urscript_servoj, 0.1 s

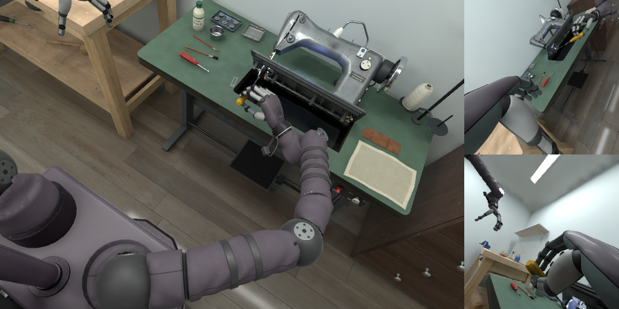R joints 47 73 59 70 34 59 -109, 688 -99 896, 21 90 -39, 24 34 91, 16, tips 15 25 140, 21 56 140, 4 55 140, -12 47 135, -27 53 120. L joints 29 1 15 103 10 45 -53, 519 378 1024, 0 0 -100, -88 48 0, 114, tips 15 25 137, 21 -109 140, 4 -110 141, -13 -110 136, -28 -109 119. Torso joints 458. Camera 80 -315 1646, 47 16 -87, 53 -84 14
servoj([0.8229, 1.2789, 1.0333, 1.2181, 0.5995, 1.0325, -1.9042]) # right
rq_move(220) # right
set_thumb([0.015, 0.025, 0.140]) # right
set_index([0.021, 0.056, 0.140]) # right
set_middle([0.004, 0.055, 0.140]) # right
set_ring([-0.012, 0.047, 0.135]) # right
set_little([-0.027, 0.053, 0.120]) # right
servoj([0.5112, 0.0259, 0.2692, 1.7981, 0.1662, 0.7795, -0.9314]) # left
rq_move(0) # left
set_thumb([0.015, 0.025, 0.137]) # left
set_index([0.021, -0.109, 0.140]) # left
set_middle([0.004, -0.110, 0.141]) # left
set_ring([-0.013, -0.110, 0.136]) # left
set_little([-0.028, -0.109, 0.119]) # left
set_torso([0.458])

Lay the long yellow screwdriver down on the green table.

rq_move(254) # right
set_thumb([0.017, 0.056, 0.130]) # right
set_index([0.020, 0.040, 0.133]) # right
set_middle([0.004, 0.046, 0.136]) # right
set_ring([-0.012, 0.048, 0.135]) # right
set_thumb([0.015, 0.025, 0.138]) # left
set_index([0.021, -0.110, 0.140]) # left
set_little([-0.028, -0.111, 0.118]) # left
